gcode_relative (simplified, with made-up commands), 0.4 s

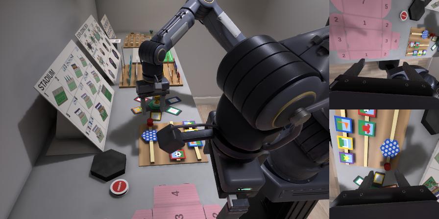R 482 -89 85, 1 -1 -100, 97 25 0, 59. L 383 372 254, 0 -26 -97, 0 -97 26, 110. Base. Camera 491 612 567, -6 -82 -57, -100 7 1

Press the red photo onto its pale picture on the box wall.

T1 G91 G1 X-45.5 Y97.1 Z-1.0 A0.2 B0.0 C-7.4 S59.3
